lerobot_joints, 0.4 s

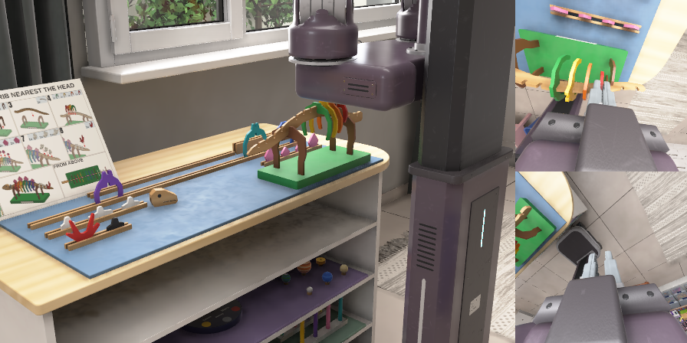R joints 71 -9 53 109 0 27 -43, 145 -440 1008, 0 0 -100, -47 -88 0, 16. L joints -54 52 18 68 0 42 54, 348 -215 928, 0 0 -100, 0 -100 0, 5. Torso joints 787. Base. Camera -695 1147 1280, 66 -68 -31, -72 -69 -2
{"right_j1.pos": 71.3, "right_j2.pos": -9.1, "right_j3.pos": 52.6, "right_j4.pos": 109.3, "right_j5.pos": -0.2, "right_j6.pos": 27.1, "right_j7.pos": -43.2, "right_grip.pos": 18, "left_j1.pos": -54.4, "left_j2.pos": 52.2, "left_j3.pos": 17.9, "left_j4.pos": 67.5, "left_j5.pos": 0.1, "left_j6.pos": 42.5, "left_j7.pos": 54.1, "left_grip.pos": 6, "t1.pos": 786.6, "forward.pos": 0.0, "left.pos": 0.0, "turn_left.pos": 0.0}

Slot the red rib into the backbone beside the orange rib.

{"right_j1.pos": 71.3, "right_j2.pos": -9.1, "right_j3.pos": 52.6, "right_j4.pos": 109.3, "right_j5.pos": -0.2, "right_j6.pos": 27.1, "right_j7.pos": -43.2, "right_grip.pos": 18, "left_j1.pos": -54.4, "left_j2.pos": 53.3, "left_j3.pos": 18.2, "left_j4.pos": 67.0, "left_j5.pos": 0.0, "left_j6.pos": 41.2, "left_j7.pos": 54.2, "left_grip.pos": 0, "t1.pos": 786.6, "forward.pos": 0.2, "left.pos": -0.1, "turn_left.pos": 0.0}
